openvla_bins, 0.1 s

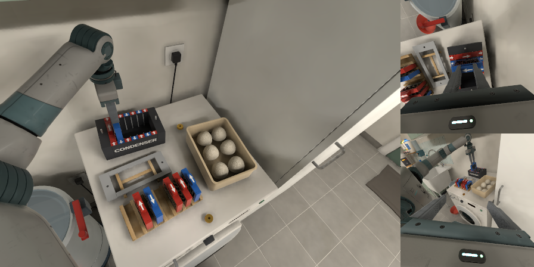R 512 148 436, -93 3 36, 31 -46 83, 128. L -290 -63 670, -18 54 83, -42 -80 43, 35. Base. Camera 701, 14 -59 -79

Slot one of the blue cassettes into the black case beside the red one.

128 128 128 128 128 128 255 127 130 132 127 129 127 48 128 128 128
